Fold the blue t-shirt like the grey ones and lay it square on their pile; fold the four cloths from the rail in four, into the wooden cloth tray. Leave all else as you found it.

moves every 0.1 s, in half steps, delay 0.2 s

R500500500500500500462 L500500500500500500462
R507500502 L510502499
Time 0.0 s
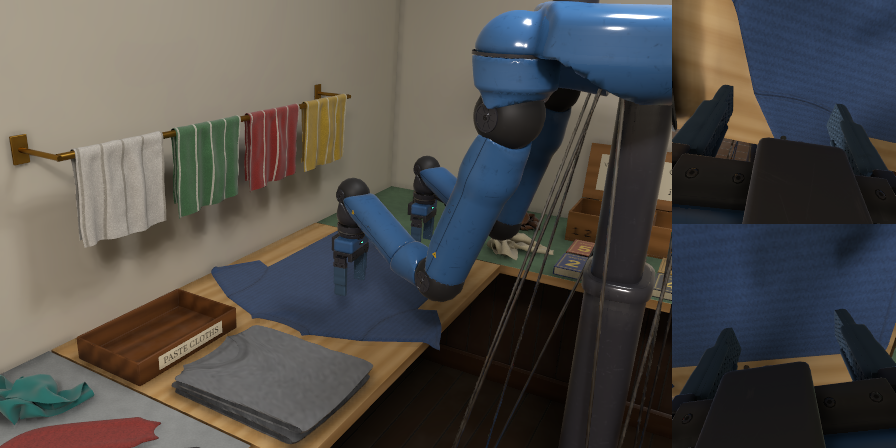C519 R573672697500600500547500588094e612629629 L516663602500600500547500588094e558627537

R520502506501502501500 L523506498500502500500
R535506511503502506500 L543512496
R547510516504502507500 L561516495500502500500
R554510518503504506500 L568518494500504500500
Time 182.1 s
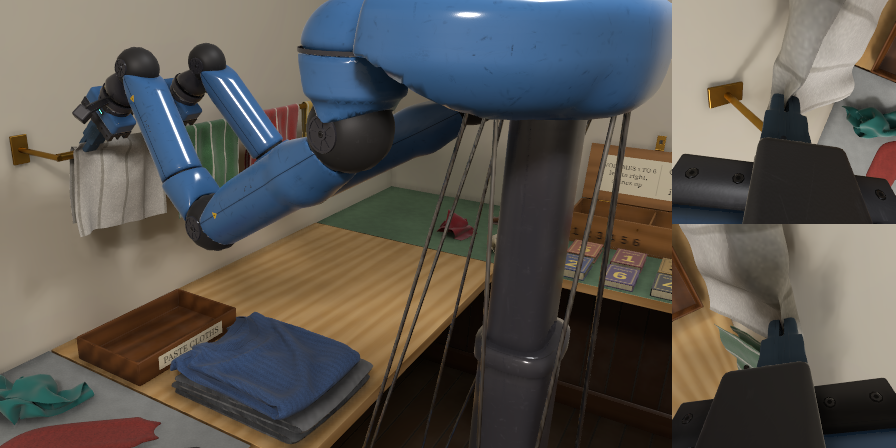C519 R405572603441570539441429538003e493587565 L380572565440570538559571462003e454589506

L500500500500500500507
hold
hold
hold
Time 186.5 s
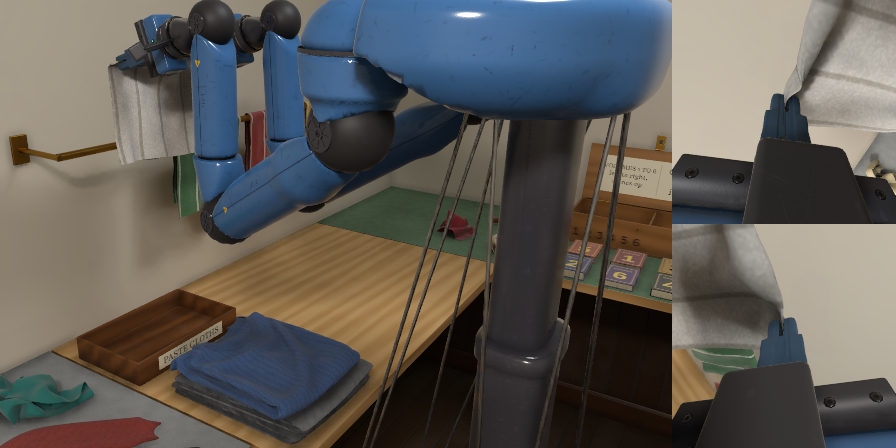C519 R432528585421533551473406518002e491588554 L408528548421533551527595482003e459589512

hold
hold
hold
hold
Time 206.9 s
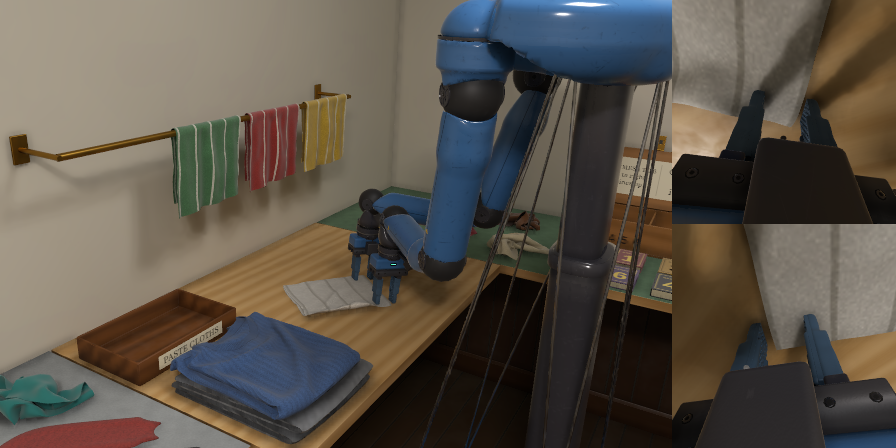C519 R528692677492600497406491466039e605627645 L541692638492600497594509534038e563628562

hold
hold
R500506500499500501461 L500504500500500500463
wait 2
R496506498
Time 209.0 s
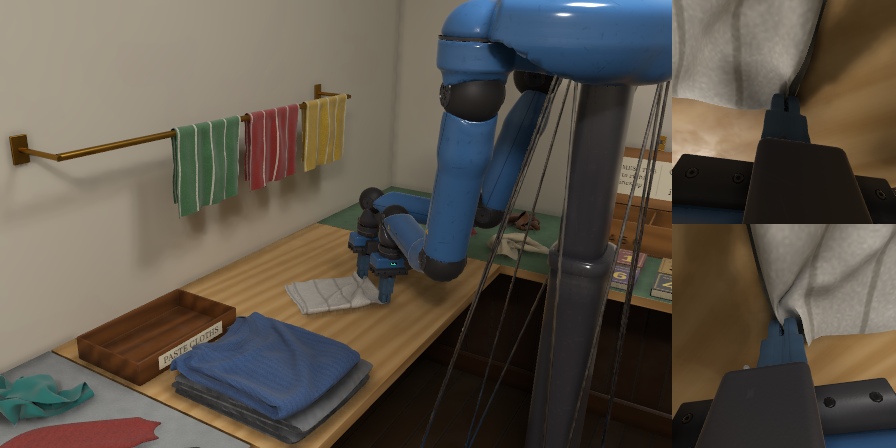C519 R528691677491600497407490466003e605627645 L541691638492600497594509534002e563628562

hold
R500502500 L500498500
R500494500 L497490500499500501500
R499484499499500499500 L496478501
R496474496499500501500 L496468501498500504500
R493466495 L496466498
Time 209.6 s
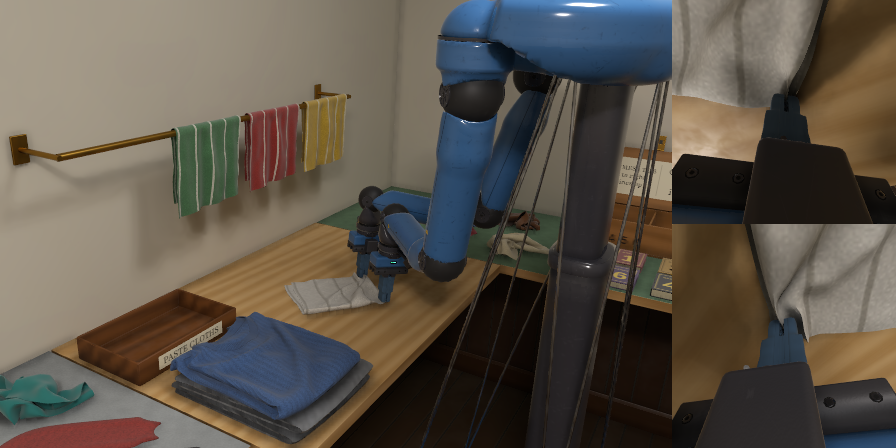C519 R527689677491600497407491466002e605627645 L541689638491600497594509534002e563628562

R494466497499500501500 L496466496498498504500
R493466498497500503500 L494466497
R493468498 L496468498497500503500
R494476497499500501500 L496474498
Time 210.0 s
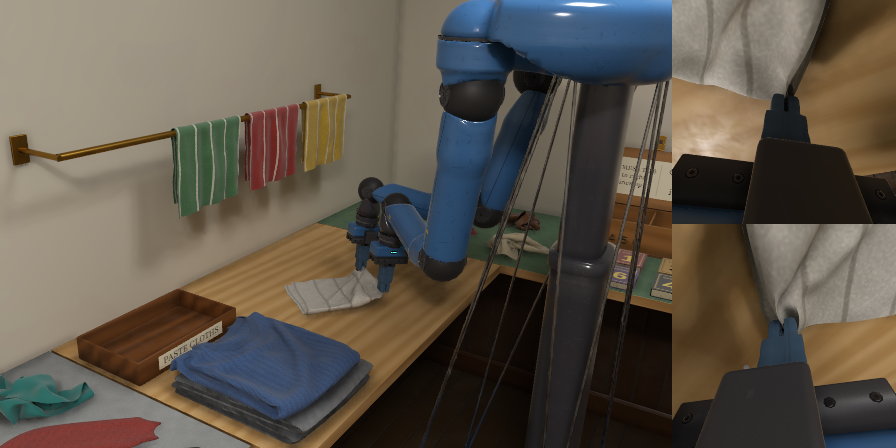C519 R526682676490599496407489466002e605627645 L540682638489599496593512534002e563628562

R496484498 L497482500
R499490499
L500498500500500503500
hold
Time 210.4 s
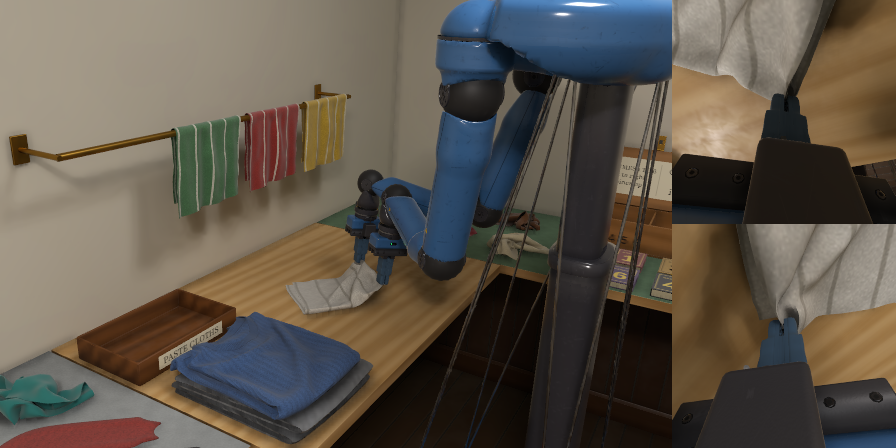C519 R525677676489599495407488466002e604626645 L539677638488599495593513534002e563628563

L500500500500500500500
hold
hold
hold
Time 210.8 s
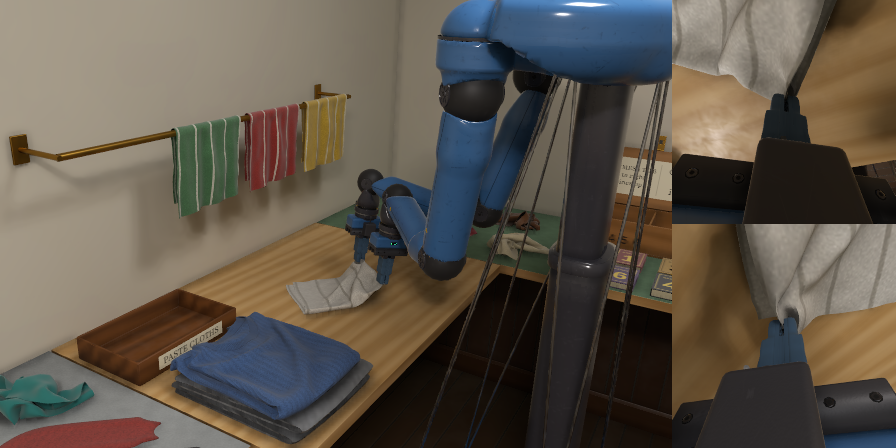C519 R525677675489599495407488466002e604626645 L539677638487599495593514534002e563628563

R501502499
hold
hold
hold
hold
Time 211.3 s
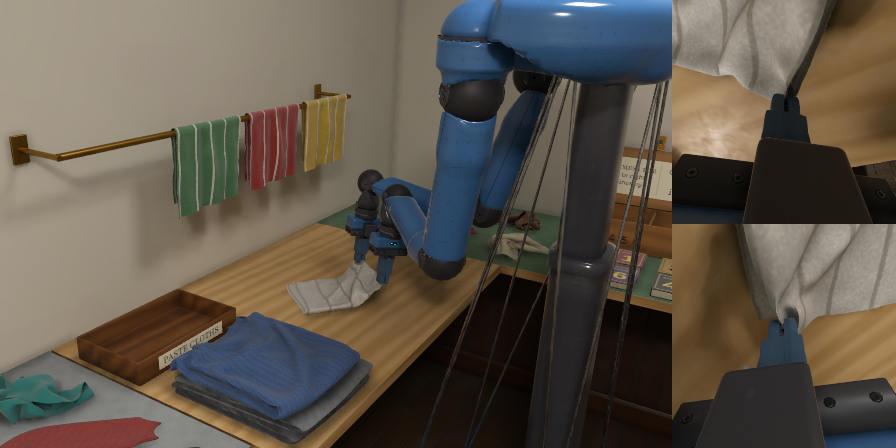C519 R525677675489599495407488466002e604626645 L539677638487599495593514534002e563628563

hold
R501506501500500503500 L503506500
R504516502 L506516500
R508526503500502503500 L507526502
R507532505498502504500 L508532503
R508536503500500506500 L511534503
R508534503500500506500 L511534503
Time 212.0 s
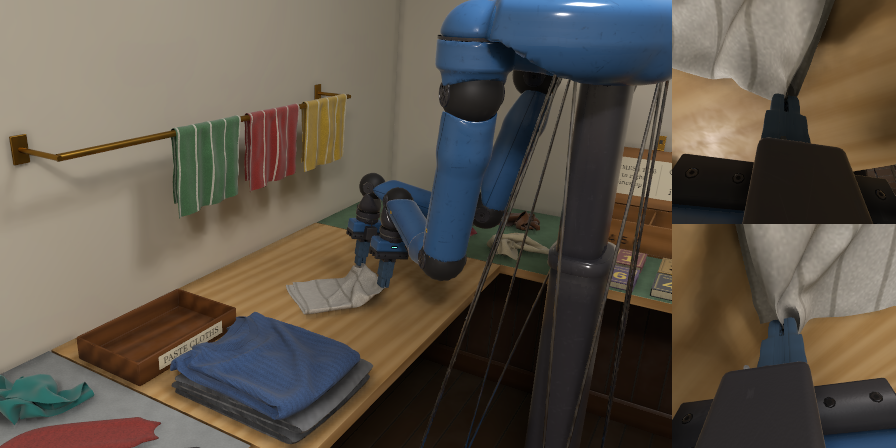C519 R526681676487599495407486466002e606627645 L540680638487599495593514534002e563628563

R507528502 L510528502
R504520502500500503500 L507518502
L503510500
R501502501
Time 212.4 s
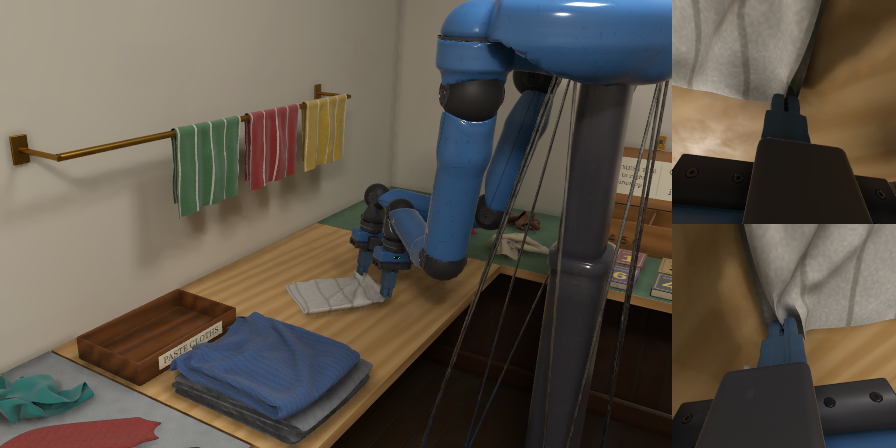C519 R528688676484599494407483467002e608628644 L542687638487599495593514534002e564628563

hold
hold
R500500500500500500514
hold
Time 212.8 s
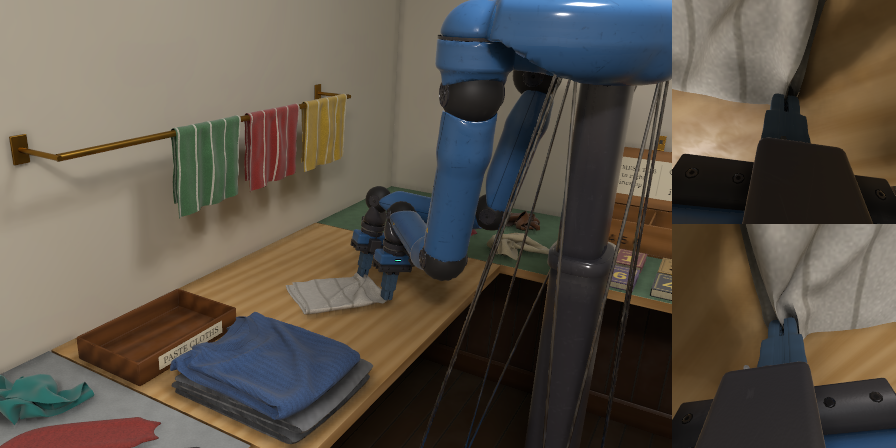C519 R528689677483598494408482466002e609628644 L542689639487599495593514534002e564628563

hold
hold
hold
hold
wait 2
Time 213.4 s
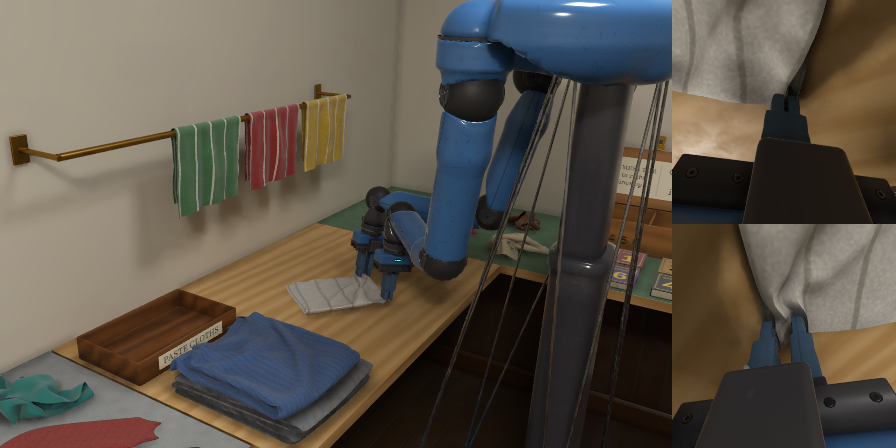C519 R528690677483598494408482466016e609628644 L542689639487599495593514534002e564628563

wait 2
R500490500
R501480499
R501474499
R500474497500500497500
R496476496503500489500
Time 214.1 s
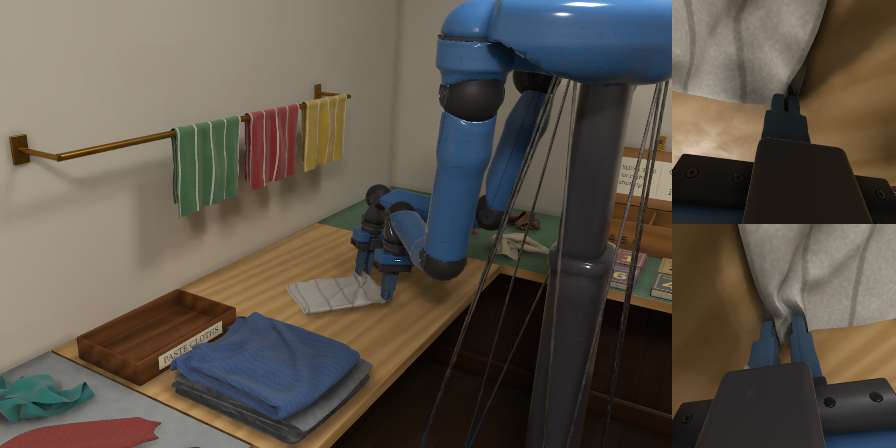C519 R528687677483598494408482467016e609628644 L542689639487599495593514534002e564628563

R493482493506500480500
R492488488506500480500
R493494490505500487500
R497498494503500494500
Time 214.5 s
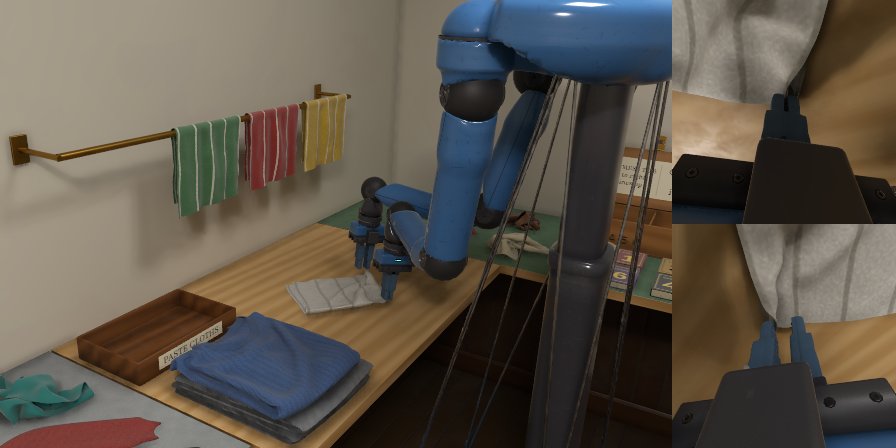C519 R527682676491600497406490466016e605627644 L542689639487599495593514534002e564628563

R500498497
L501498501501500501500
hold
hold
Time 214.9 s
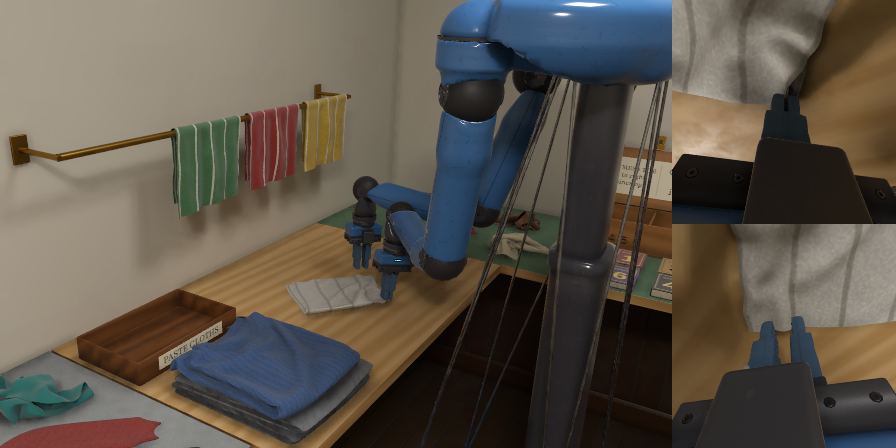C519 R526682674497600499406497466016e602626645 L542689638487599495593514534002e564628563

hold
L499500499500500500514
R500500500
hold
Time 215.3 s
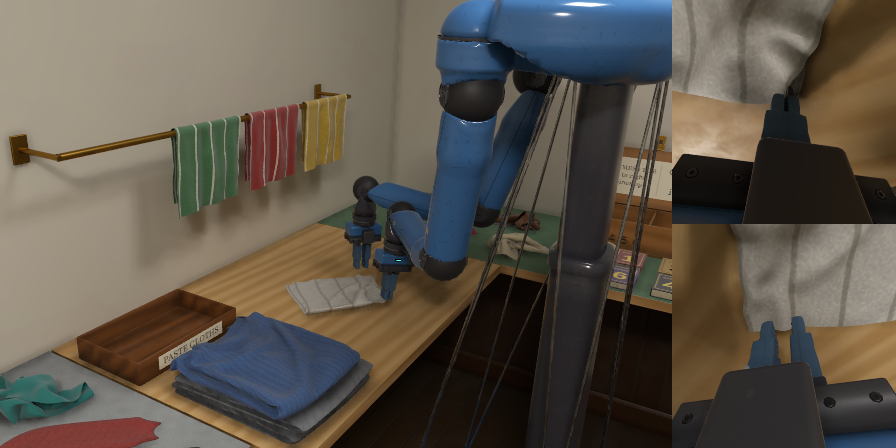C519 R526681674497600499406496466016e602626645 L542689639487599495593514534002e564628563

hold
hold
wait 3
R487494498 L504484502
R473488495 L507466502
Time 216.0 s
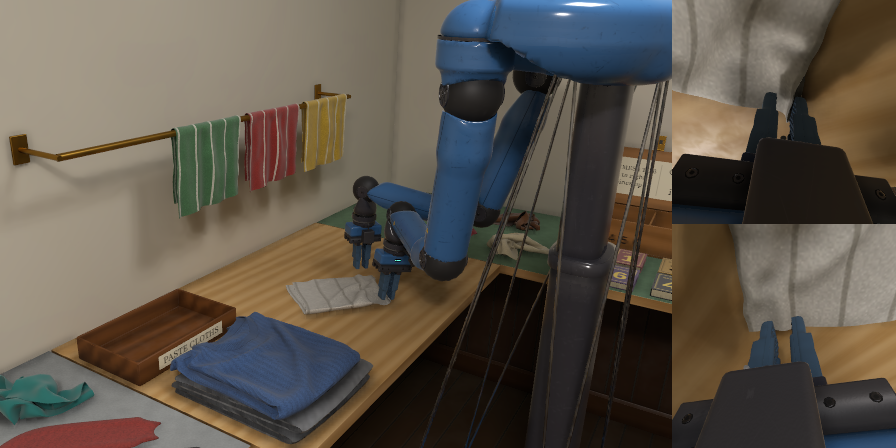C519 R526682674497600499406496466016e602626645 L542689639486599495593514534016e564628563

R461486496 L507458502
R453486500499498499500 L501460501500498497500
R450488505 L493472504
R453492508499498501500 L483484505502498496500
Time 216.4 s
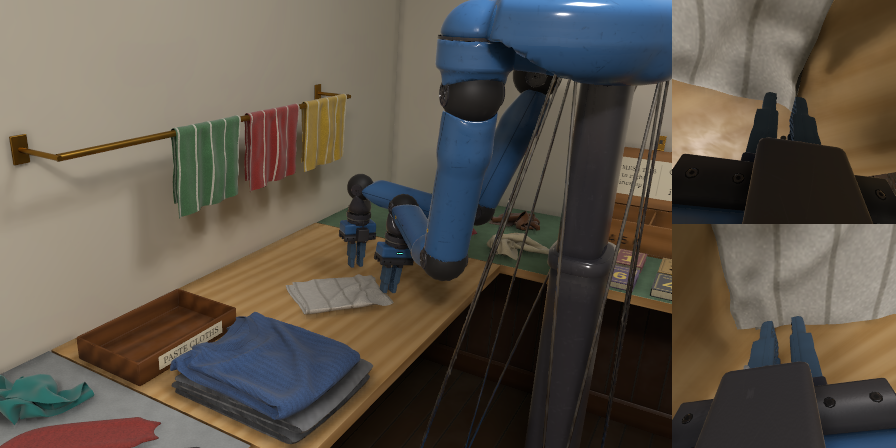C519 R521680674497600499406496466016e598625646 L543683639486599496593514534016e564628563

R454494510500496503500 L470490506502498496500
R456494511 L457492507502496496500
R457494512500496500500 L444494508502496496500
R457496512 L432496509502498496500
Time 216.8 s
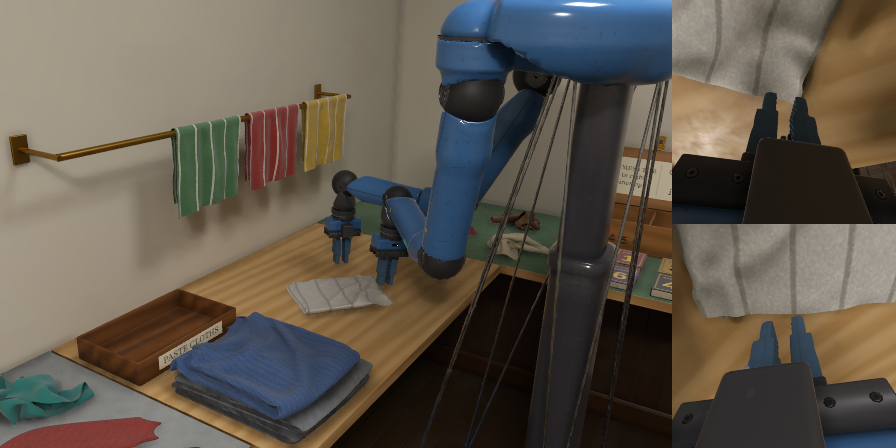C519 R510678675496600498407496464016e588620649 L539678640489599496593511536016e563627564

R458498514499498501500 L419496512502498496500
R460498515500496503500 L412498511502496496500
R470498514 L423498508502496496500
R480498511 L443498506
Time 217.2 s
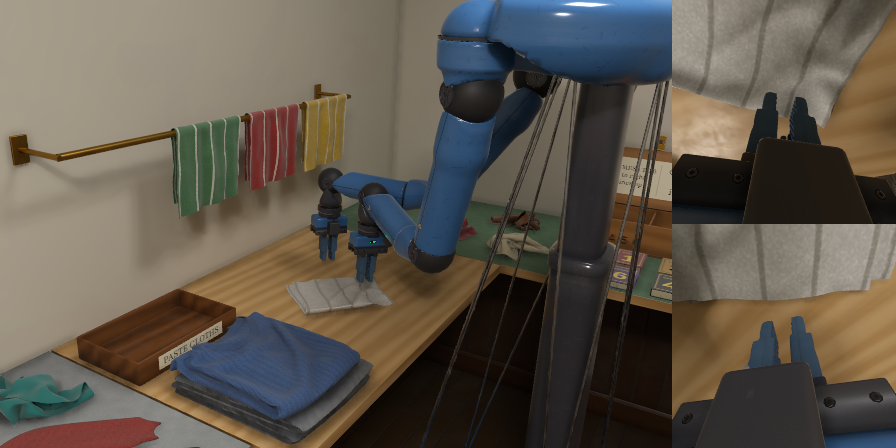C519 R501677678496600498408496462016e578614652 L525677642493600497592507538016e557626570

R490498504 L469498504
hold
R501498499
L501498499
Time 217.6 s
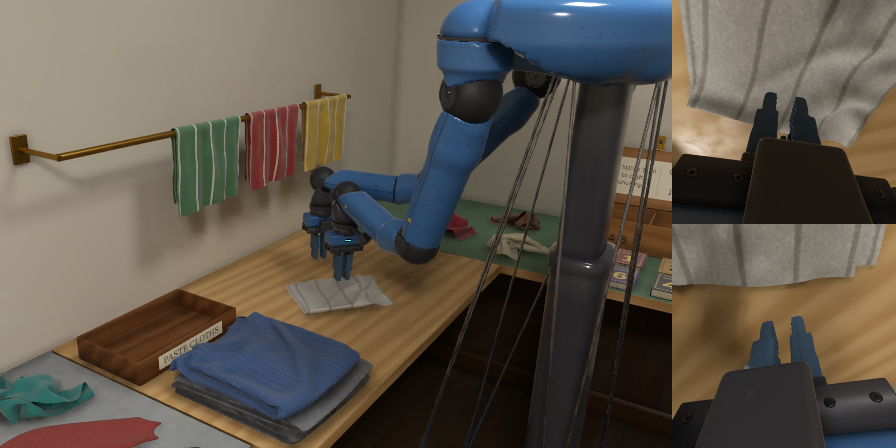C519 R496677680496600498408495461016e573611654 L511677644496600498592505540016e551623574

B500501500
B501509500
B502523499
B503537499
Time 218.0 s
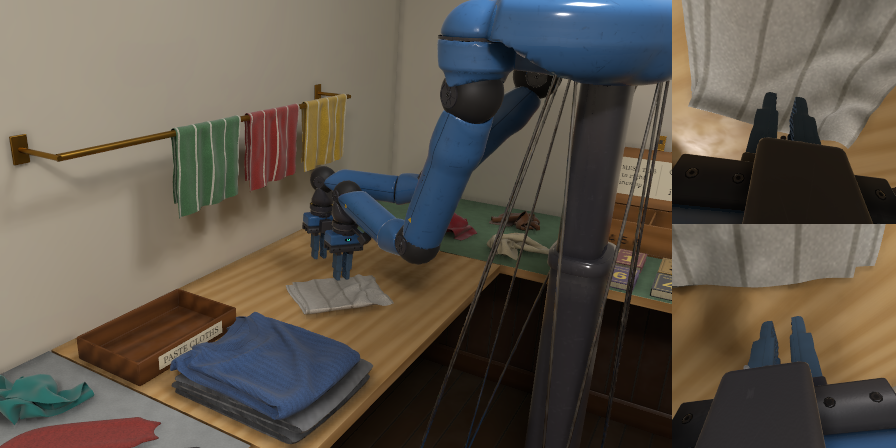C519 R496677680496600498408495461016e573611654 L511677644495600498592505540016e551623574

B504546500
B505547500
L497500494501500499500 B504540499
B502527499
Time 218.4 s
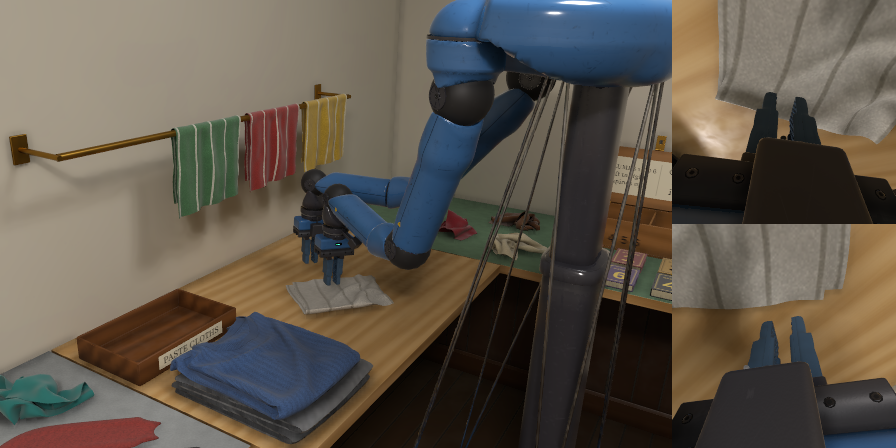C519 R487677670495600498408495461016e564611643 L503677633495600497592506539016e542623563

B501511500
hold
hold
hold
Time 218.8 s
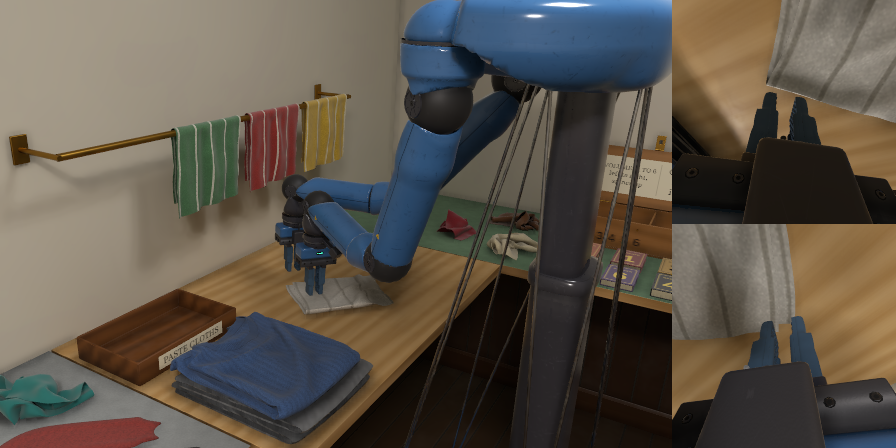C519 R478677658496600499408496461016e556611633 L494677621496600499592504539016e534623553

L496500496
hold
hold
hold
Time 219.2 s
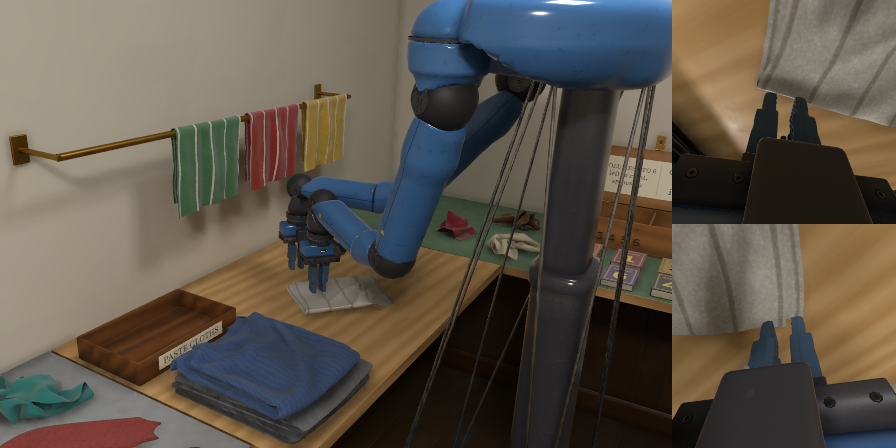C519 R480677660495600498408495461016e557611633 L496677623495600498592505539016e535623553

hold
hold
R501506501501502499520 L497506503501502499520
R503512503502504496500 L493512507502504496500
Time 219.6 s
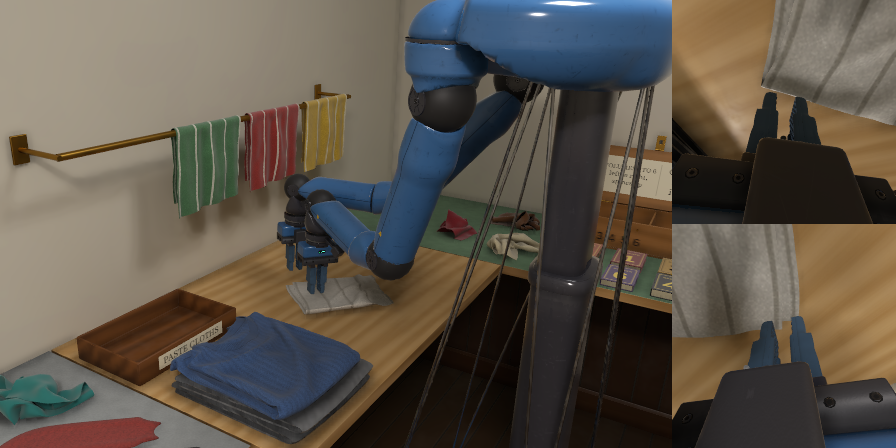C519 R479677659496600498408495461016e557611633 L495677623495600498592505539016e535623553

R503518506503506494500 L490520509503506494500
R504526510503506494500 L491526514503506494500
R505530509502506493500 L495528513502508493500
R505528506502508493500 L497528508502508493500
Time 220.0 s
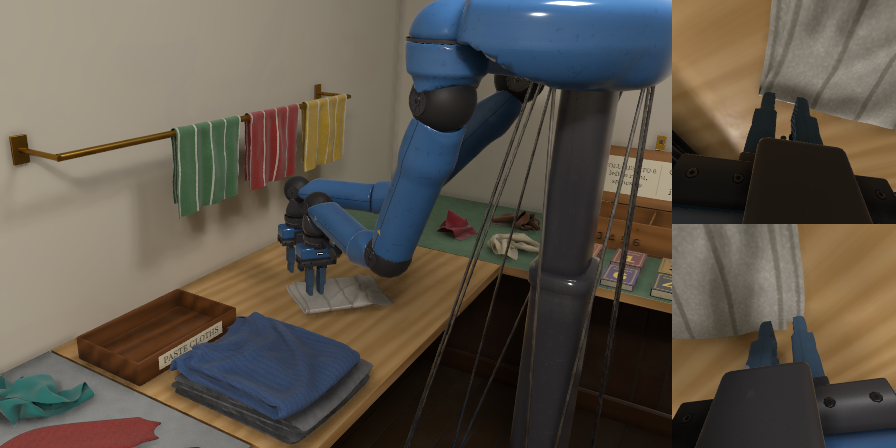C519 R480679660498600499407498463026e556610634 L494680624498600499593502537026e533622555

R504530502 L500530503
R500530500 L500530500
R500524500 L500524497
R500516500 L500516500
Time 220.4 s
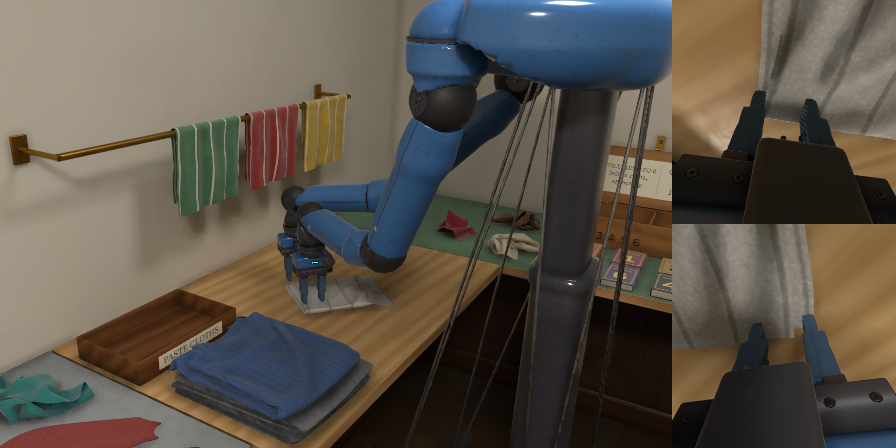C519 R481686662503600500405503468036e552606635 L493686626502600500595498532036e531621557

R500508500 L500508500
hold
hold
hold
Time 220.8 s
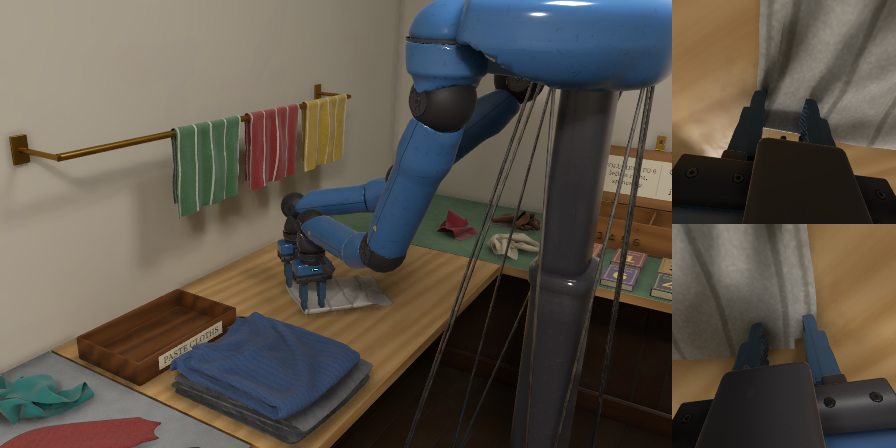C519 R481690662503600501405503468036e550605636 L493690626502600500595498532036e531621557

hold
hold
R499498499 L499500499
hold
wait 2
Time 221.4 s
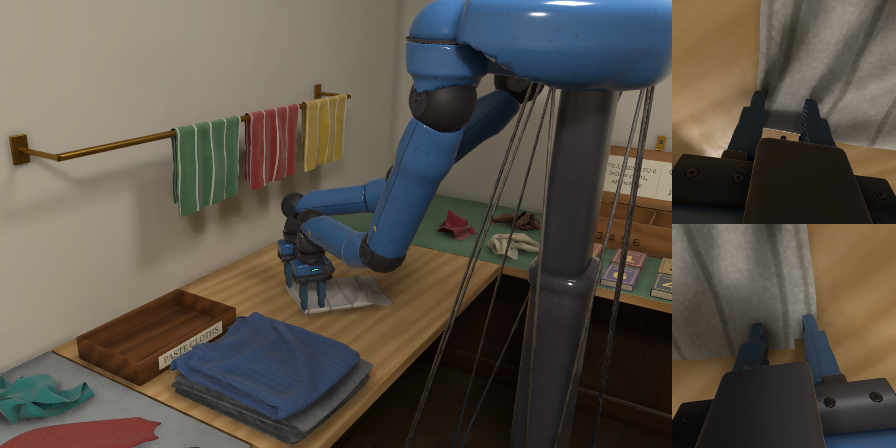C519 R481690662502600501405502468036e550605635 L493690626502600500595498532036e531621557

R501500499 L501500499
R501504499 L501502499
R500506500 L500502500
R499506501 L500502500
R500506500 L500504500
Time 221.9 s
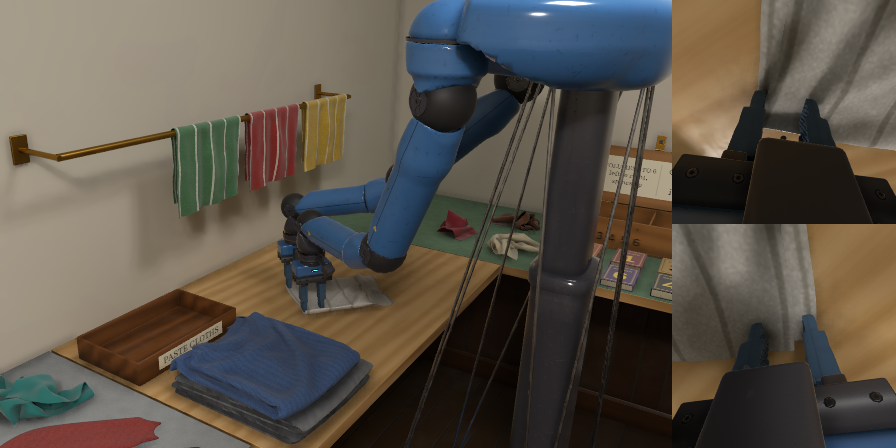C519 R481691661502600501405503468036e550605635 L493691626502600500595498532036e531621557

R500506500
R501506499
L500504500
hold
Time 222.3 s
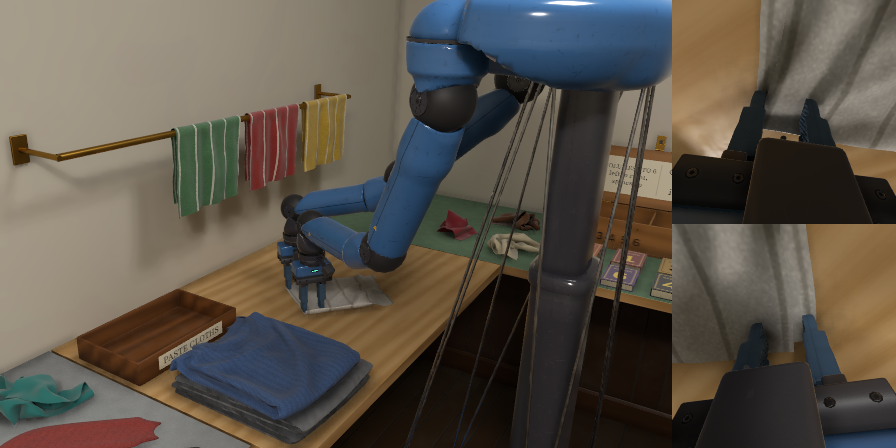C519 R481692661502600501405502468036e549603636 L493691626502600500595498532036e531621557

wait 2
R500506500500500500490 L500504500501500499490
R500506500500500500490 L500504500501500499490
R501506499500500500490 L499504499500500500490
L499504501500500500473
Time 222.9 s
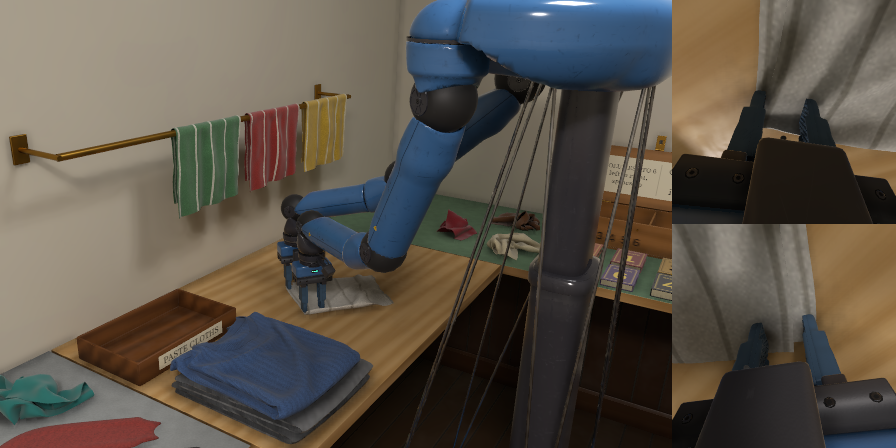C519 R481692661502600501405502468036e549604636 L493691626502600501595498532036e531621557

R500506500499500499490
R500506500499500499490 L500504500
R500506500500500500490
R503508500500500500491
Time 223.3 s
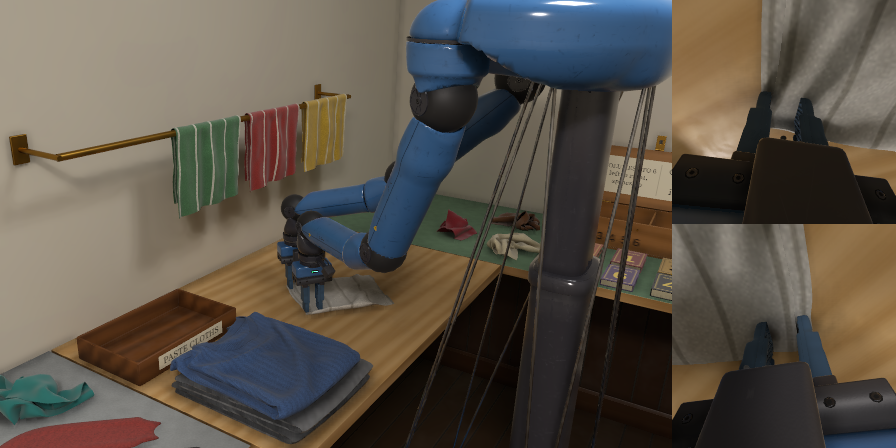C519 R481692661502600501405502468027e549603636 L493691626502600501595498532026e531621557

R503508500500500500491 L500506500
R506508500499500499495
R504508499499500499495
R506512497
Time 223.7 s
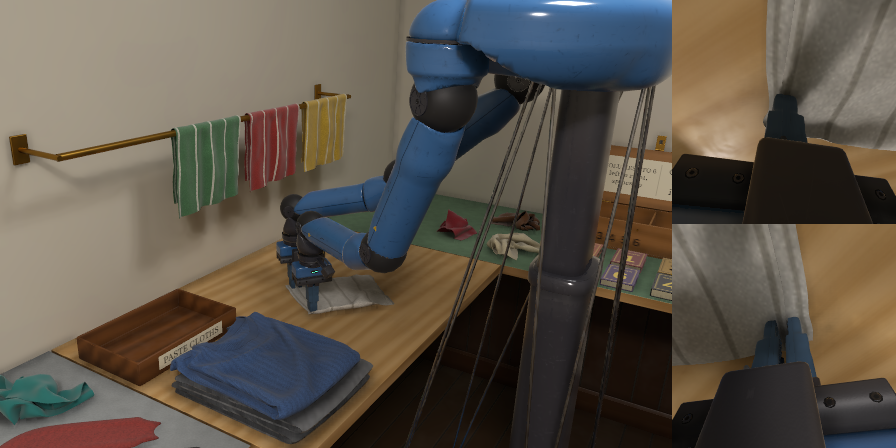C519 R480692661502600501405502468009e549603636 L493692626502600501595498532000e531621557

hold
R506510497
R506508497499500499490
hold
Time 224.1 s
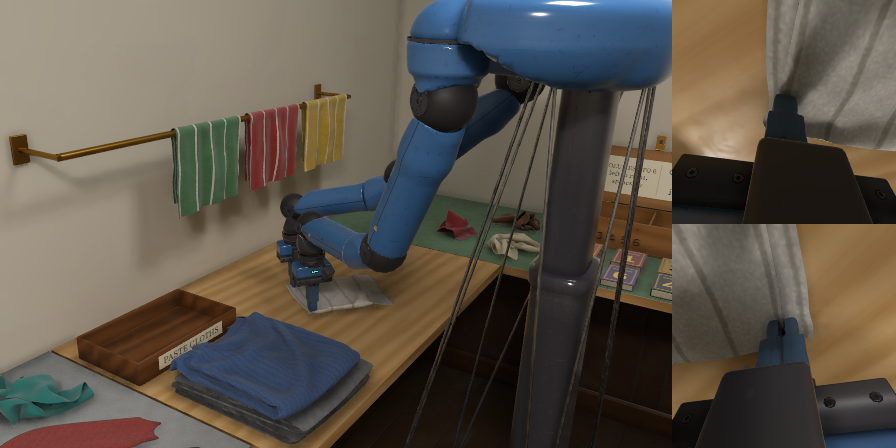C519 R480691662502600501405502468005e549603636 L493692626502600501595498532000e531621557

hold
L500504500
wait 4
R499500501500500500500
hold
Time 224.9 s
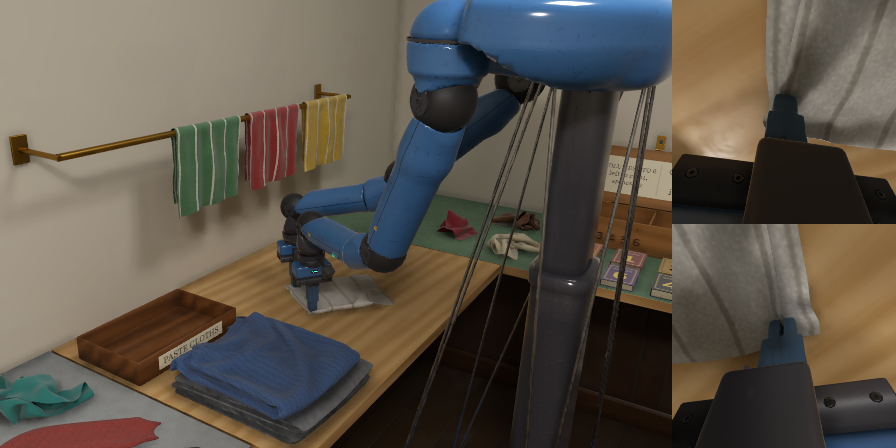C519 R480691662502600501405502468002e549604636 L493692626502600501595498532000e531621557

hold
R500502500
R500500500
hold
hold
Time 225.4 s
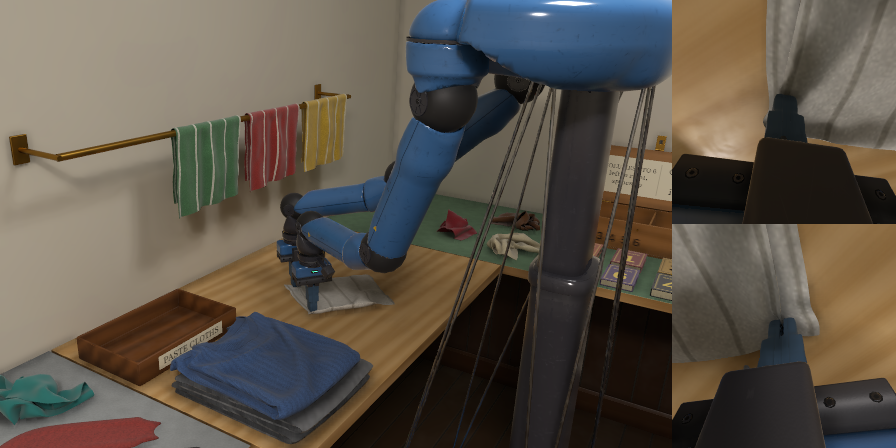C519 R480691662502600501405502468002e549604636 L493692626502600501595498532000e531621557

hold
R499502501500500500512
hold
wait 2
R500500500
